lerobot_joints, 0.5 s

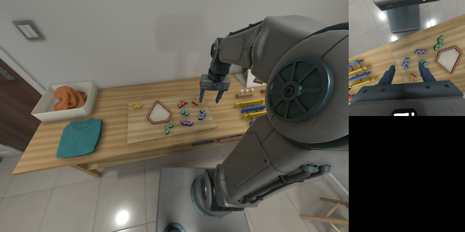R joints 0 -2 -2 117 0 65 2, 416 -8 241, 0 0 -100, 6 100 0, 64. Torso joints 427. Camera -2 151 651, 61 1 -79, 1 -100 0
{"j1.pos": -0.4, "j2.pos": -2.2, "j3.pos": -1.6, "j4.pos": 117.3, "j5.pos": -0.1, "j6.pos": 64.9, "j7.pos": 2.0, "grip.pos": 59, "t1.pos": 427.1}

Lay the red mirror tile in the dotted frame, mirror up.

{"j1.pos": -6.5, "j2.pos": 16.5, "j3.pos": 0.5, "j4.pos": 109.4, "j5.pos": -0.3, "j6.pos": 54.0, "j7.pos": 34.7, "grip.pos": 34, "t1.pos": 427.1}
